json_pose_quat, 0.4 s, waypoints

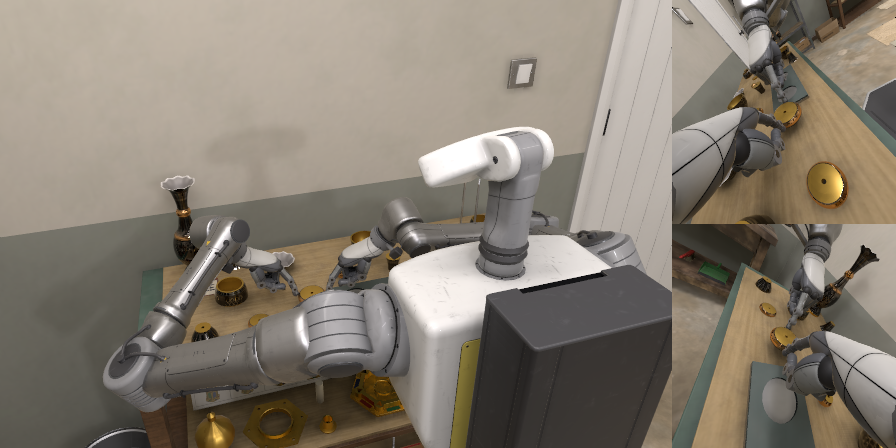R 514 75 838, 0 -1 -100, 45 89 0, 0, tips 27 84 102, 31 117 132, 6 44 69, -11 41 63. L 553 288 838, 0 0 -100, -18 98 0, 0, tips 27 -85 102, 30 -117 132, 6 -43 71, -11 -41 63. Base. Camera -467 384 1593, 85 -23 -48, -27 -96 -3
{"right": {"position": [0.514, 0.075, 0.838], "rotation": [0.001, 0.233, 0.973, -0.002], "gripper": 0.000, "thumb": [0.027, 0.084, 0.102], "index": [0.031, 0.117, 0.132], "middle": [0.006, 0.044, 0.069], "ring": [-0.011, 0.041, 0.063]}, "left": {"position": [0.553, 0.288, 0.838], "rotation": [0.000, -0.089, 0.996, -0.001], "gripper": 0.000, "thumb": [0.027, -0.085, 0.102], "index": [0.030, -0.117, 0.132], "middle": [0.006, -0.043, 0.071], "ring": [-0.011, -0.041, 0.063]}, "base": [0.000, 0.000, 0.000]}

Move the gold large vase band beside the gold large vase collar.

{"right": {"position": [0.554, 0.036, 0.839], "rotation": [0.000, 0.233, 0.973, 0.000], "thumb": [0.027, 0.083, 0.103], "index": [0.034, 0.129, 0.127]}, "left": {"position": [0.592, 0.245, 0.838], "rotation": [0.000, -0.088, 0.996, -0.003], "thumb": [0.028, -0.086, 0.102], "index": [0.033, -0.127, 0.128], "middle": [0.006, -0.043, 0.069]}}
